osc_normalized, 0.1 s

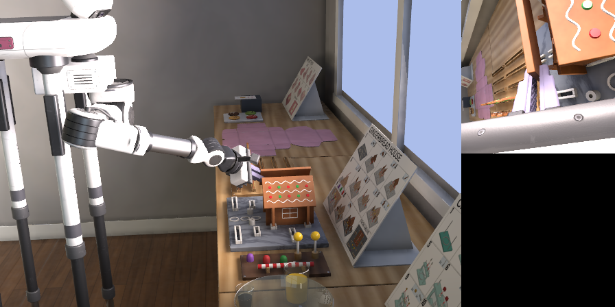R 680 -81 937, 64 55 -54, 2 -71 -70, 6. Base. Camera 589 -1731 1529, 0 95 -30, 100 -1 -4

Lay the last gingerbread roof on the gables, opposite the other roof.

[0.001, -0.005, -0.005, 0.000, 0.000, 0.000, 0.99, 0.000, 0.000, 0.000]
